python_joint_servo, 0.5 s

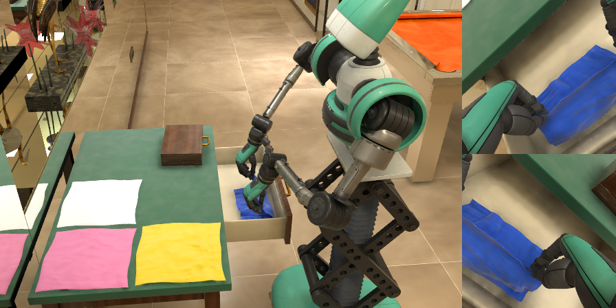R joints 11 75 -55 115 36 -40 51, 303 -290 735, -29 4 -96, 95 11 -28, 0, tips 16 44 124, 22 52 126, 6 53 127, -13 47 122, -27 49 109. L joints 30 12 -77 95 11 -79 73, 299 -94 737, -30 -5 -95, -95 11 29, 0, tips 15 -43 124, 22 -53 126, 4 -48 125, -12 -47 122, -28 -49 109. Torso joints 316. Base. Camera 530 1249 1806, -8 -84 -53, -100 9 0
right.servo_j([0.196, 1.309, -0.968, 2.001, 0.623, -0.698, 0.887])
right.gripper.move(0.000)
right.move_thumb(0.016, 0.044, 0.124)
right.move_index(0.022, 0.052, 0.126)
right.move_middle(0.006, 0.053, 0.127)
right.move_ring(-0.013, 0.047, 0.122)
right.move_little(-0.027, 0.049, 0.109)
left.servo_j([0.522, 0.214, -1.348, 1.659, 0.191, -1.377, 1.268])
left.gripper.move(0.000)
left.move_thumb(0.015, -0.043, 0.124)
left.move_index(0.022, -0.053, 0.126)
left.move_middle(0.004, -0.048, 0.125)
left.move_ring(-0.012, -0.047, 0.122)
left.move_little(-0.028, -0.049, 0.109)
torso.move(0.316)
base.move(0.000, 0.000, 0.000)

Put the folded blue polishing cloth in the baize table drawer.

right.servo_j([0.269, 1.151, -0.986, 1.808, 0.697, -0.720, 0.741])
right.move_thumb(0.020, 0.080, 0.104)
right.move_index(0.019, 0.029, 0.115)
right.move_middle(0.005, 0.040, 0.120)
left.servo_j([0.540, 0.166, -1.325, 1.473, 0.226, -1.255, 1.209])
left.move_thumb(0.020, -0.079, 0.104)
left.move_index(0.019, -0.028, 0.114)
left.move_middle(0.005, -0.039, 0.120)
left.move_ring(-0.012, -0.048, 0.122)
